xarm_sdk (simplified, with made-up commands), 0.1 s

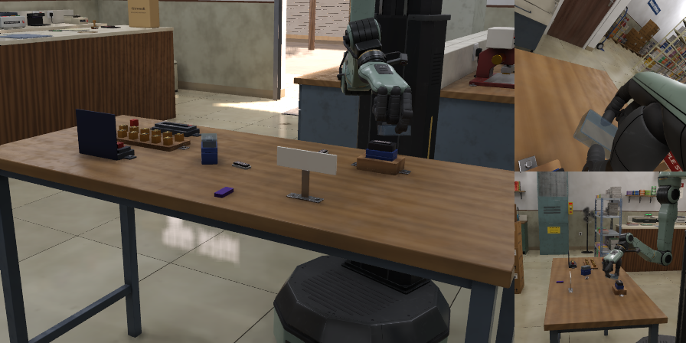R 389 355 101, 12 16 -98, 47 86 19, 19, tips 23 30 129, 23 81 130, 8 54 76, -14 51 67. Base. Camera 1446 1113 403, -63 -72 -29, -75 66 1
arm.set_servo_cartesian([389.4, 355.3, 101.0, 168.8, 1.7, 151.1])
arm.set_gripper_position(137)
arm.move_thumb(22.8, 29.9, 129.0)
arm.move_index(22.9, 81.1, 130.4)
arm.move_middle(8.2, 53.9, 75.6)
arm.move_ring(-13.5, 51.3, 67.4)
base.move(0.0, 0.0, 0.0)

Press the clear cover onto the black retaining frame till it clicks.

arm.set_servo_cartesian([382.9, 338.4, 99.9, 169.0, 0.7, 142.1])
arm.set_gripper_position(23)
arm.move_thumb(23.6, 40.2, 125.2)
arm.move_index(25.1, 70.3, 126.7)
arm.move_middle(8.2, 53.1, 76.2)
arm.move_ring(-13.5, 50.9, 67.6)
base.move(-0.1, 0.0, 0.0)
